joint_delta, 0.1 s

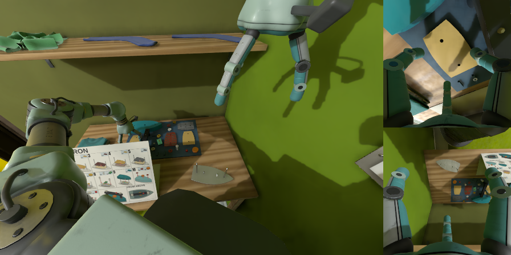R joints 161 -3 -132 82 -43 99 108, 383 22 556, 0 0 -100, 0 100 0, 142, tips 0 -82 147, 71 41 147, -71 41 147. L joints 84 69 -121 64 124 -65 124, 430 610 48, 0 0 -100, 44 -90 0, 94, tips 0 56 147, 48 -28 147, -47 -27 147. Torso joints 397. Base. Camera 112 25 679, 64 31 -70, 42 -91 -1

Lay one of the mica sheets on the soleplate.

L466484506478507526481501t500499500i501500500m500500500 B500500500
